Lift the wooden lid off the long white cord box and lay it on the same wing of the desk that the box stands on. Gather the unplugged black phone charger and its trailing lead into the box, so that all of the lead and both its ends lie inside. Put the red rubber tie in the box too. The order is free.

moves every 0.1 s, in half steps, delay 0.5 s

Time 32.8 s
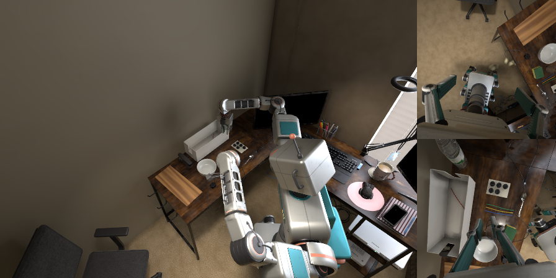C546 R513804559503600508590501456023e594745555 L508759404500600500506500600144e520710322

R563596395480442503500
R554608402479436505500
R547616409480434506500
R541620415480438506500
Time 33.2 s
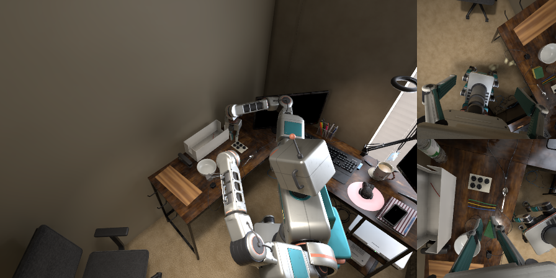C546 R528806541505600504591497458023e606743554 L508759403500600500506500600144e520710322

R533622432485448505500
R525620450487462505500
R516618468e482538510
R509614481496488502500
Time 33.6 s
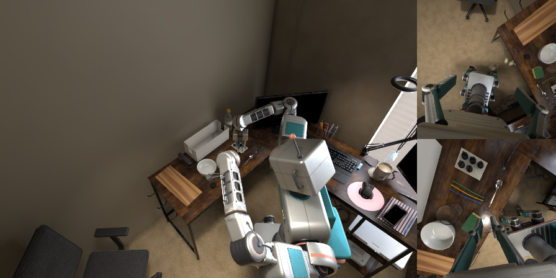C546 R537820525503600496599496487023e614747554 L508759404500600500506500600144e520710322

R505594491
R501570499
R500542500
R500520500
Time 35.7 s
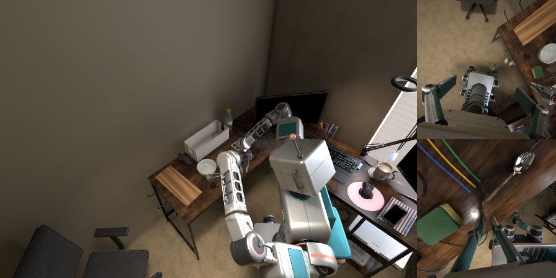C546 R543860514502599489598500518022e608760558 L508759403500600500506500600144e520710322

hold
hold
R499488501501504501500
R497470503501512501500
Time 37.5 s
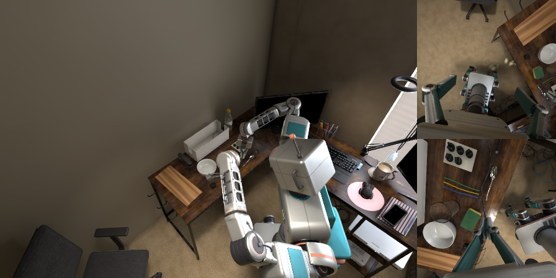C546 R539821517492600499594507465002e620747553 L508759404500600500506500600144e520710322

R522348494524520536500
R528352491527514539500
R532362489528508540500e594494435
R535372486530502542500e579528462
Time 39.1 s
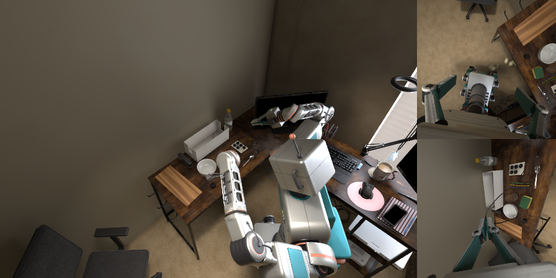C546 R554739512431558545546582465002e659740527 L508759404500600500506500600144e520710322

R485350464513484521500
R468356461509484514500
R451364462504482507500e453408489
R435376464501480501500e431404498
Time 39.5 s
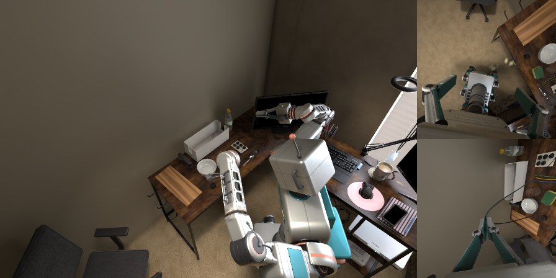C546 R559719508418534546529594482002e661745527 L508759404500600500506500600144e520710322

R421388467498478496500e412402506
R410400467497478492500e397404508
R397410469495476490500e390412509
R392420469496476493500e393422506
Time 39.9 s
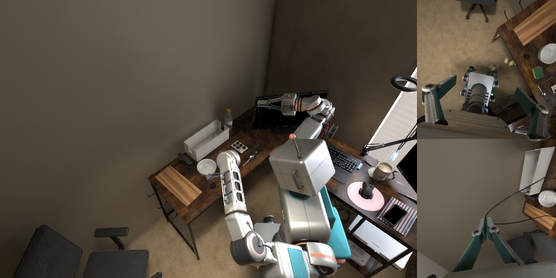C546 R557696502412523541521597490002e658736526 L508759404500600500506500600144e520710322

R385434474497478500500e401442509
R383446475499478510500
R382458477501480520500
R381468481502480527500
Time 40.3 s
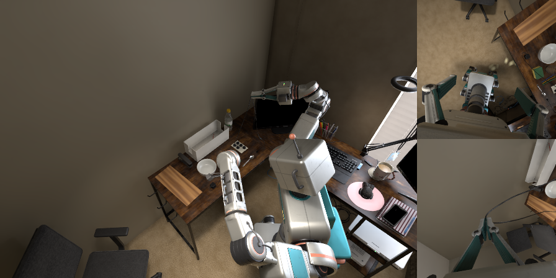C546 R545678497409526531525597493002e647720525 L508759404500600500506500600144e520710322

R379474483504482534500
R379480483505482538500
R379482483506484541500
R383480481506484541500
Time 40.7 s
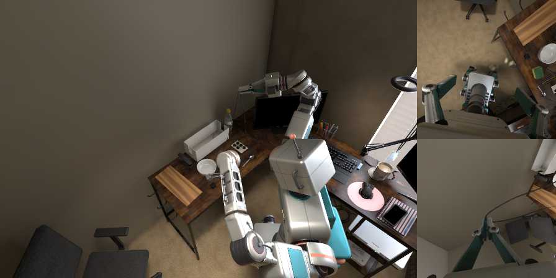C546 R528668492406527520526596494002e631709525 L508759404500600500506500600144e520710322

R400462483504486537500
R422442487504488534500e441500513
R452418490504492528500
R474404495502494524500
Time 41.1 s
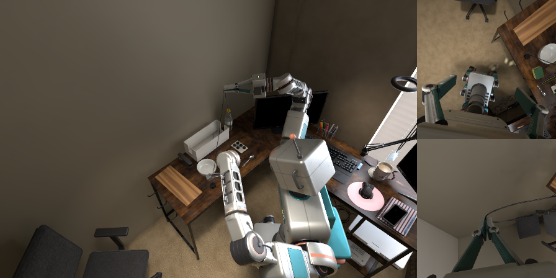C546 R510663490401510512510599498002e620709530 L508759404500600500506500600144e520710322

R490394499501498520500
R495390506499500516500
R490382534500506514500
R478374567500512511500
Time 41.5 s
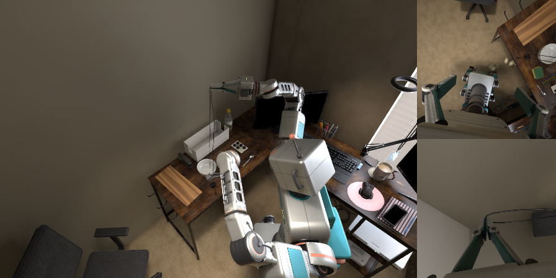C546 R495657487400491505491600500002e611709533 L508759404500600500506500600144e520710322

R469370597502516510500
R464376612500518511500e444468466
R465398616502520513500
R464426617502520513500
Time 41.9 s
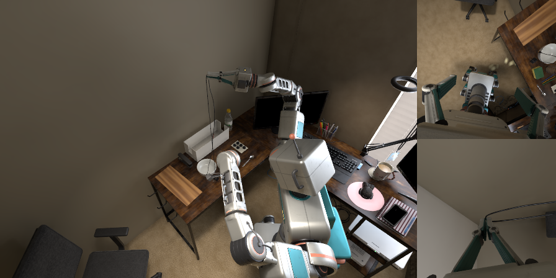C546 R493640487402482503482598501002e607706530 L508759404500600500506500600144e520710322

R463456619502518513500
R463478619502516513500
R463492619502514513500
R464498617503512511500
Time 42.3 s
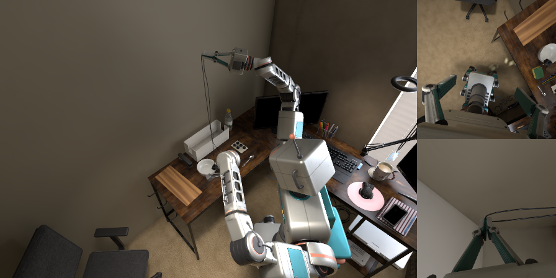C546 R488621501403477511477597503002e601700524 L508759404500600500506500600144e520710322

R464500617503510511500
R463500616503510511500
R463498616505510513500
R463498616505510513500
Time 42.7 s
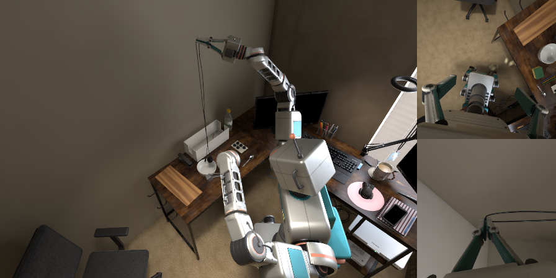C546 R482614519406471519472596506002e594699523 L508759404500600500506500600144e520710322

R463498616503512511500
R464500617502512513500
R463500616502512513500
R465498610503510511500
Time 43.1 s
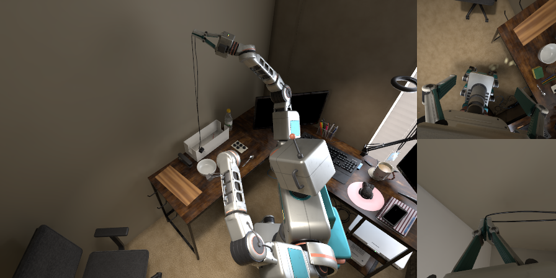C546 R477613536409465524467594509002e589702527 L508759404500600500506500600144e520710322

R476498581503508508500
R486498547
hold
hold
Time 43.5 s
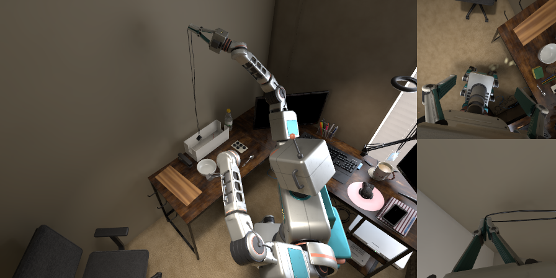C546 R471613554413460528462592513002e582704528 L508759404500600500506500600144e520710322

hold
hold
hold
hold
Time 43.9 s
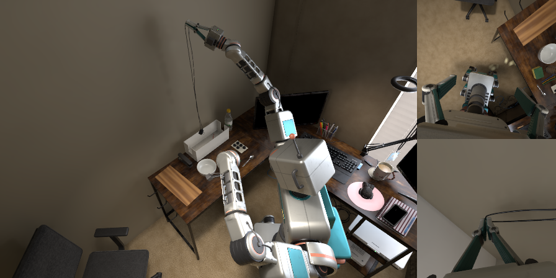C546 R467613567416456531458590516002e574706528 L508759404500600500506500600144e520710322

hold
hold
hold
hold
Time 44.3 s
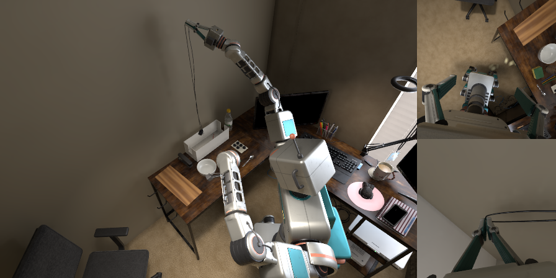C546 R467613567416455531458590516002e573706527 L508759404500600500506500600144e520710322

hold
hold
hold
hold
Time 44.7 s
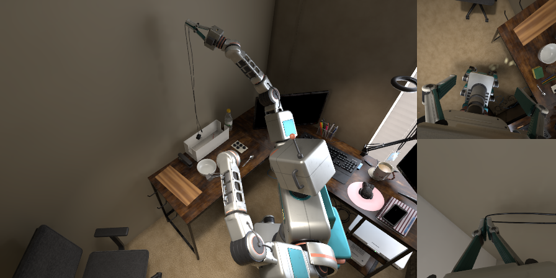C546 R467613567416455531458590516002e573706527 L508759404500600500506500600144e520710322

hold
hold
hold
hold
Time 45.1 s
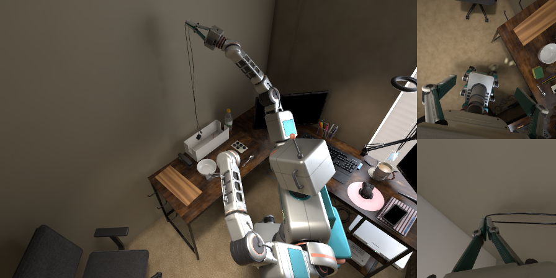C546 R467613567416455531458590516002e573706527 L508759404500600500506500600144e520710322

hold
hold
hold
hold
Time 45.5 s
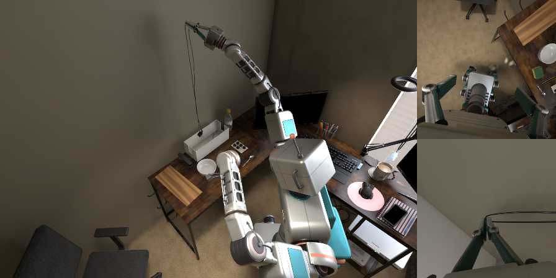C546 R467613567416455531458590516002e573706527 L508759404500600500506500600144e520710322

hold
hold
hold
hold
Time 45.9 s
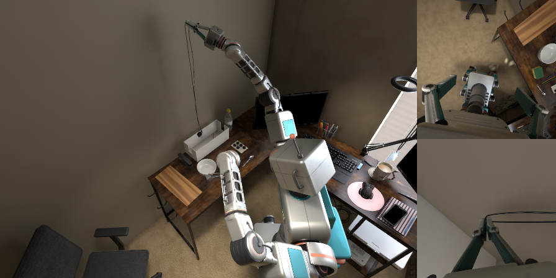C546 R467613567416455531458590516002e573706527 L508759404500600500506500600144e520710322

hold
hold
hold
hold
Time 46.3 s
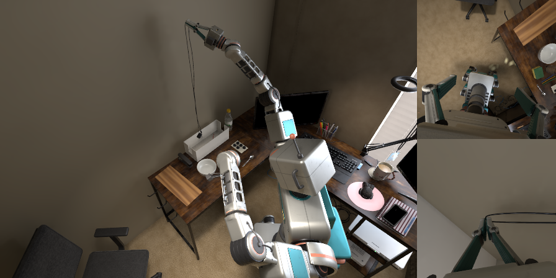C546 R467613567416455531458590516002e573706527 L508759404500600500506500600144e520710322

hold
hold
hold
hold
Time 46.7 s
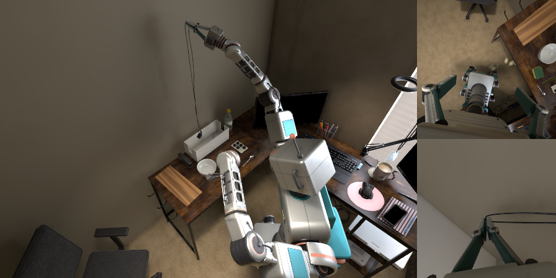C546 R467613567416455531458590516002e573706527 L508759404500600500506500600144e520710322

hold
R500514500498500496500
R500532500495500490500
R500566500491502480500
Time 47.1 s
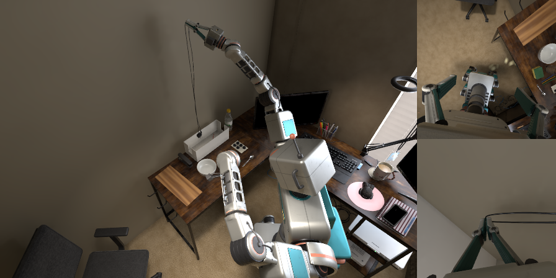C546 R467613567416455531458590516002e573706527 L508759404500600500506500600144e520710322

R501598499488502469500
R504630501485502461500e554528542
R507648504482504455500e554532542
R515658514479508453500e549532538
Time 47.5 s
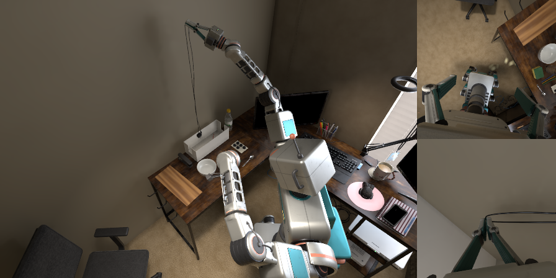C546 R467614567416456531459590515002e574706528 L508759404500600500506500600144e520710322

R521658525477514454500
R532652539476520455500
R540646554475524457500
R546640568475528460500
